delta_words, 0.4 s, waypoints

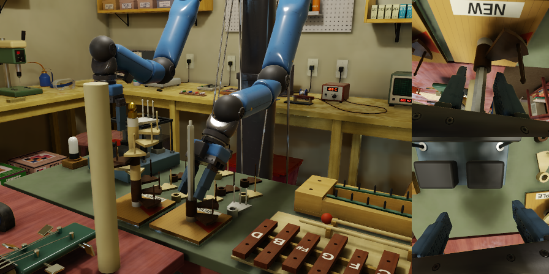R -296 276 1150, 0 100 0, 87 0 -49, 94. L -34 371 864, -41 80 -43, 73 0 -69, 43. Camera 461, 0 26 96, 100 0 0

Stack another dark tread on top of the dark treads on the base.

R right 0 L right 55 up 68 away 55 cw 4
